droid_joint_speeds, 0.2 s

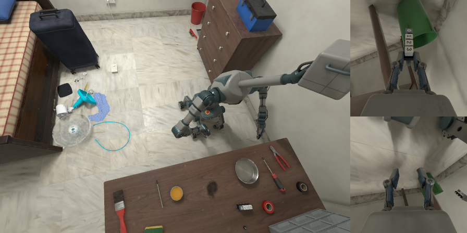R joints 63 49 -103 117 1 -44 84, 322 -111 272, 26 38 -89, -36 89 28, 49. L joints 5 54 -8 116 13 -32 15, 506 379 391, 74 -7 -67, 37 87 31, 23. Torso joints 20. Base. Camera 482 -663 1640, -33 19 -92, 34 94 7

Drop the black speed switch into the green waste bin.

[-0.01, 0.01, 0.00, -0.01, -0.02, 0.03, 0.01, 0.49, -0.01, -0.01, 0.01, 0.03, -0.02, -0.03, 0.00, 0.99, 0.000, 0.097, 0.065, 0.02]
